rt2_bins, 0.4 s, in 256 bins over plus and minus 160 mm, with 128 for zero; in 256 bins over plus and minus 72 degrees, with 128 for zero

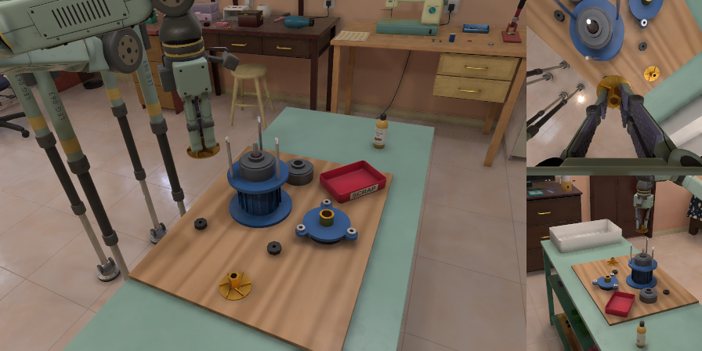R 623 -75 258, 0 0 -100, 88 -48 0, 19. Base. Camera 1096 -421 572, -56 59 -58, 76 65 -6

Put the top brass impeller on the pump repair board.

0 122 79 72 128 128 128 255 128 128 128
